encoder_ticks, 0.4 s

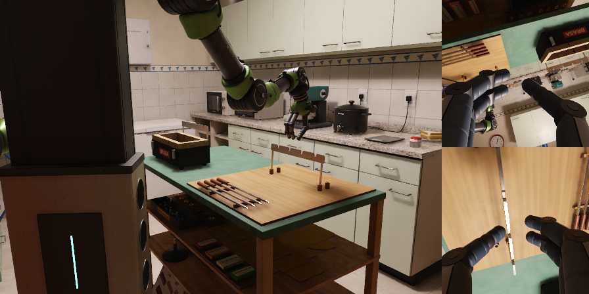R joints 38 39 66 -9 -81 -160, 565 -605 200, -13 21 -97, -50 83 24, 25, tips 0 -21 146, 12 21 147, -12 21 147. L joints -12 -29 141 -1 -35 -131, 439 78 289, 53 -60 -60, 84 41 34, 16, tips 0 17 146, 12 -15 146, -12 -16 146. Torso joints 792. Base. Camera -789 -283 440, 98 -1 -20, -2 -100 -2
2479,2487,2803,1943,1131,231,25,0,-21,146,12,21,147,-12,21,147,1911,1716,3651,2036,1645,560,16,0,17,146,12,-15,146,-12,-16,146,792,0,0,2048

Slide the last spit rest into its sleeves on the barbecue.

2483,2474,2709,1939,1239,247,7,0,-8,143,12,11,145,-12,11,145,1912,1716,3651,2037,1645,559,15,0,17,146,12,-15,146,-12,-16,147,792,0,0,2048
